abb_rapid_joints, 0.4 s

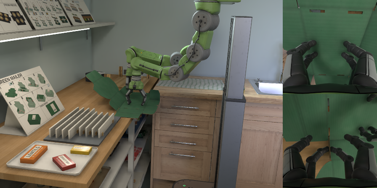R joints -5 11 29 62 140 127 49, 556 -132 947, 1 9 -100, -4 100 9, 83, tips 18 -54 147, 18 46 146, -18 6 143, -18 -8 144. L joints -25 10 19 70 138 123 -15, 486 5 898, 0 0 -100, 100 4 0, 70, tips 18 43 146, 18 -44 147, -18 -43 147, -18 42 146. Torso joints 848. Base. Camera 81 1855 1477, 19 -95 -27, -98 -20 2
T_ROB_R: MoveAbsJ [-5.3,11.2,29.4,62.4,139.7,127.4,48.8], vmax, fine, tool0;
T_ROB_R: g_MoveTo 83.3;
T_ROB_R: Set_thumb [18.4,-53.7,146.6];
T_ROB_R: Set_index [18.4,45.6,146.5];
T_ROB_R: Set_middle [-18.4,5.6,142.8];
T_ROB_R: Set_ring [-18.4,-8.3,144.4];
T_ROB_L: MoveAbsJ [-25.4,9.9,19.0,69.9,137.7,122.5,-14.6], vmax, fine, tool0;
T_ROB_L: g_MoveTo 70.5;
T_ROB_L: Set_thumb [18.4,42.9,146.4];
T_ROB_L: Set_index [18.4,-43.6,146.6];
T_ROB_L: Set_middle [-18.4,-43.3,146.5];
T_ROB_L: Set_ring [-18.4,42.5,146.4];
Set_torso [847.6];
Set_base [0.0,0.0,0.0];

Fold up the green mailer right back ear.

T_ROB_R: MoveAbsJ [-6.3,3.3,30.5,68.6,139.8,127.5,49.7], vmax, fine, tool0;
T_ROB_R: g_MoveTo 83.6;
T_ROB_R: Set_thumb [18.4,-53.4,146.6];
T_ROB_R: Set_index [18.4,46.0,146.4];
T_ROB_R: Set_middle [-18.4,-9.2,134.7];
T_ROB_R: Set_ring [-18.4,3.7,139.0];
T_ROB_L: MoveAbsJ [-25.4,10.2,17.8,69.3,138.7,120.4,-12.9], vmax, fine, tool0;
T_ROB_L: g_MoveTo 55.4;
T_ROB_L: Set_thumb [18.4,43.0,146.4];
T_ROB_L: Set_index [18.4,-39.4,146.8];
T_ROB_L: Set_middle [-18.4,-41.4,147.6];
T_ROB_L: Set_ring [-18.4,46.8,146.8];
Set_torso [846.8];
Set_base [-0.1,0.0,0.0];
